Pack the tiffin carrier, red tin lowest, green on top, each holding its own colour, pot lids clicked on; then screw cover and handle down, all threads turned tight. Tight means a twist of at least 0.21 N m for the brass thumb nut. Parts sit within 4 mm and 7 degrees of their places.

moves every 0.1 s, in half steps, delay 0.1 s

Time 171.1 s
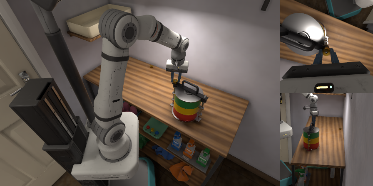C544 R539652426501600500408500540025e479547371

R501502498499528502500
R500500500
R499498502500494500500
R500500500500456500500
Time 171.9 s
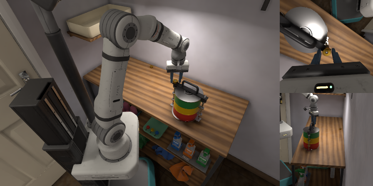C544 R539652426500600500401500484035e480547371

R498500499502384501500
R500498500502386501500
R500500500501386498500
R500500500501386498500
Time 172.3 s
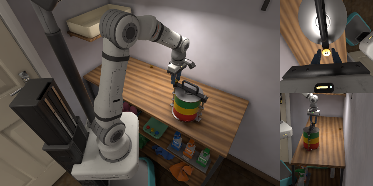C544 R539652426500600500443500418035e480547371

R500500500500384500500
R500498500500386500500
R500500500500386500500
R498500499500386500500
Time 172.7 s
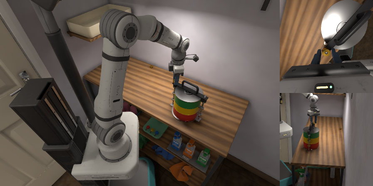C544 R539652426500600500520500402035e479547371

R500500500500384500500
R500500500500384500500
R500500500500386500500
R500500500500386500500
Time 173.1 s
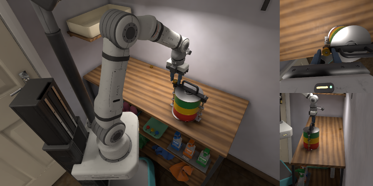C544 R539652426500600500579500439035e480547371

R500500500500386500500
R500500500503386499500
R500500500503386499500
R501498498500384500500
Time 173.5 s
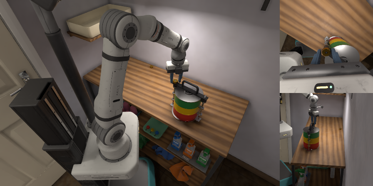C544 R539652426500600500599500515035e480547371

R500498500500384500500
R500500500500386500500
R500500500501394498500
R500500500501430498500
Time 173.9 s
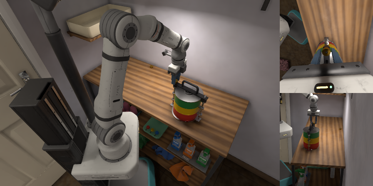C544 R539652426500600500558500582035e480547371

R500500500500470500500
hold
hold
R498500499
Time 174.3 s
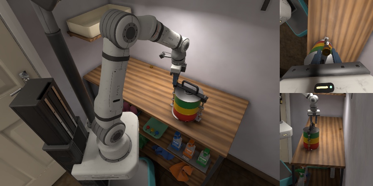C544 R539652426500600500538500592035e480547371

R497500501500502500478
hold
hold
hold
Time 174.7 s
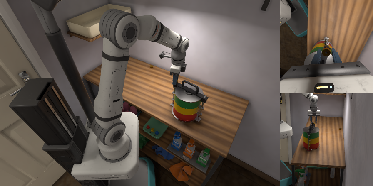C544 R539652426500600500539500592026e480547371

hold
hold
R500500500500506500500
R500500500500544500500
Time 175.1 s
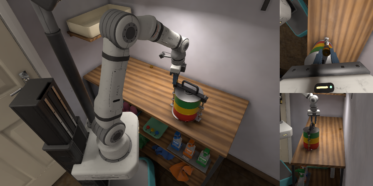C544 R539652426500600500540500592025e480547371

R500500500500586500500
R500498500500610500500
R500498500500614500500
R500498500500614500500
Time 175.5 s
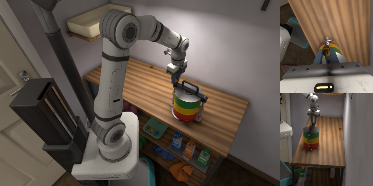C544 R539652426500600500589500546025e479547371

R498498499500614500500
R498498499499616502500
R498498499499616502500
R498498499499614502500
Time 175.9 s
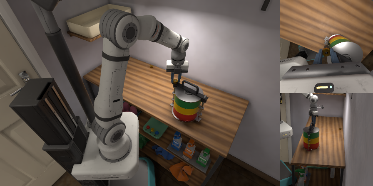C544 R539652426500600500594500467025e479547371

R498498499499614502500
R498498499499616502500
R498498499499616502500
R498498499499614502500
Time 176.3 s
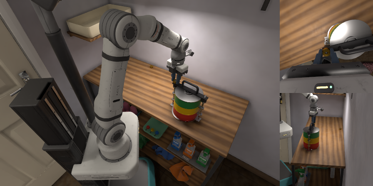C544 R539652426501600500541500409025e479547371

R498498499499614502500
R498498499501616503500
R497498501501616503500
R497498501501614503500
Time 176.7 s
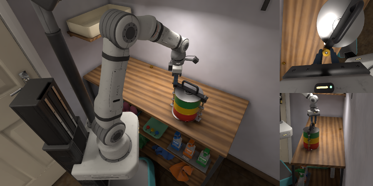C544 R539652426500600500462500407025e479547371

R497498501499614502500
R497498501499616502500
R497498501502616501500
R497498501500614500500
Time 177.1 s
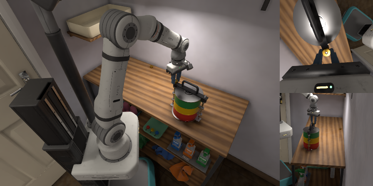C544 R539652426500600500411500454025e479547371

R497498501499614502500
R499498502502614501500
R499498502500608500510
R499498502500570500500
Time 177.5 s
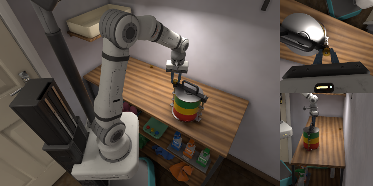C544 R539652426501600500405501532025e479547371

R500498500502530501500
hold
R500500500500492500500
R500500500500454500500
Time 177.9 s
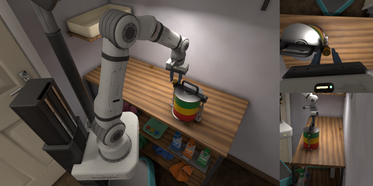C544 R539652426500600500414500550035e479547371

R500500500500414500500
R500498500500390500500
R500498500500384500500
R500500500500384500500
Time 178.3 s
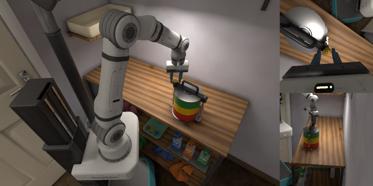C544 R539652426500600500401500484035e479547371

R498500499500386500500
R498500499500386500500
R500500500500386500500
R501500498500386500500
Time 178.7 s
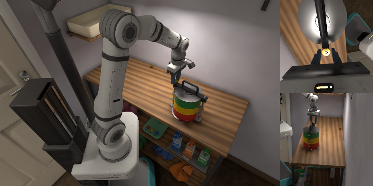C544 R539652426500600500435500424035e479547371

R500500500502386501500
R500500500502384501500
R500500500501384498500
R500500500501386498500
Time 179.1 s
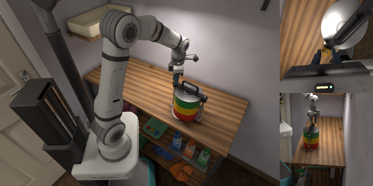C544 R539652426500600500521500402035e480547371

R498498499500386500500
R500498500500386500500
R500500500500386500500
R500500500500386500500
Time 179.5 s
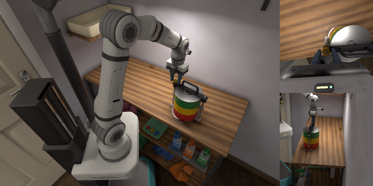C544 R539652426500600500585500447035e479547371

R500500500500384500500
R500500500501384498500
R500500500501386498500
R500500500500386500500
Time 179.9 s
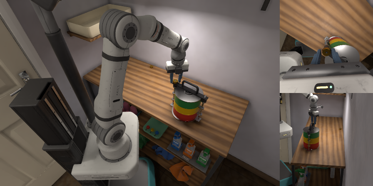C544 R539652426500600500597500525035e479547371

R500500500500386500500
R500500500500386500500
R500498500500392500500
R500498500500430500500
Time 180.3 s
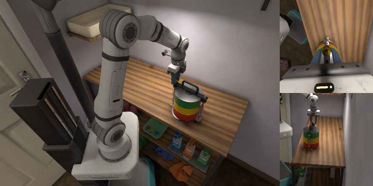C544 R539652426500600499550500587035e479547371

R500500500502472501500
hold
R500500500500500500500
hold
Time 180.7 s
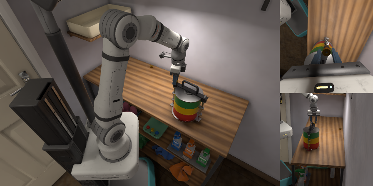C544 R539652426500600500539500592035e480547371

hold
hold
R498502499500500500478
hold
hold
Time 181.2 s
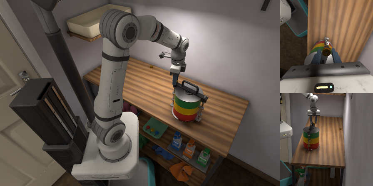C544 R539652426500600500539500592030e479547371

hold
hold
hold
R500498500500508500500
R500498500500544500500
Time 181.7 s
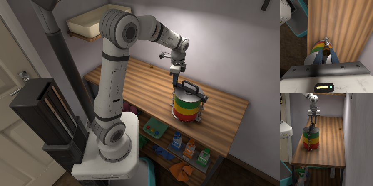C544 R539652426500600500540500591025e479547371

R500498500500586500500
R500498500500610500500
R501498498500614500500
R499498497500614500500
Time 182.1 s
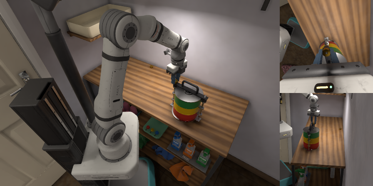C544 R539652426500600500584500554025e479547371

R499498497499614502500
R499498497499616502500
R499498497499616502500
R498498499499614502500
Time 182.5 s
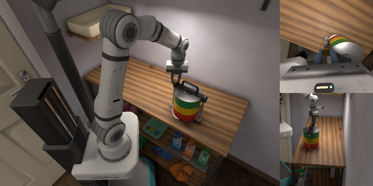C544 R539652427500600500594500467025e479547371

R496498498499614502500
R496498498499616502500
R496498498499616502500
R496498498499614502500
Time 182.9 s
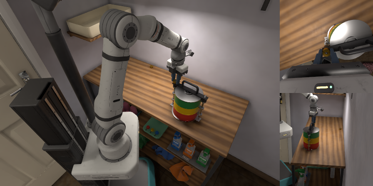C544 R539652426501600500541500409025e479547371

R496498500501614503500
R496498500501614503500
R496498500501616503500
R496498500501616503500
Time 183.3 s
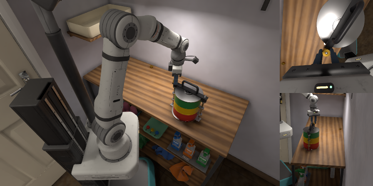C544 R539652426501600500463500407025e479547371

R496498500501614503500
R497498503501614503500
R497498503501616503500
R497498503502616501500
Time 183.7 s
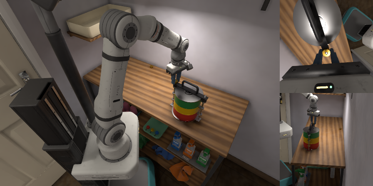C544 R539653426501600499407500463025e479547371

R497498503502614501500
R498496504502614501500
R498496504502608501510
R498496504502570501500
